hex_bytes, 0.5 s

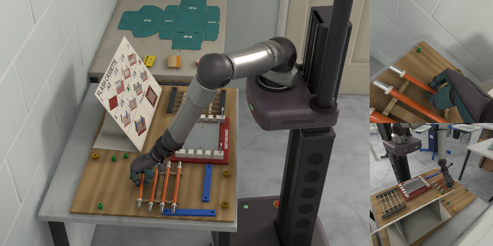R -168 1315 1278, -1 100 0, -100 0 9, 0, tips 15 42 122, 23 53 124, 6 52 123, -10 40 63, -21 39 57. Base. Camera 1345, -1 63 78, 100 1 0

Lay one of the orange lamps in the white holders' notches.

78D78A69282E8027E5FFF7F879683381A80D81A8008108298027FE82F7FC80182F800800800
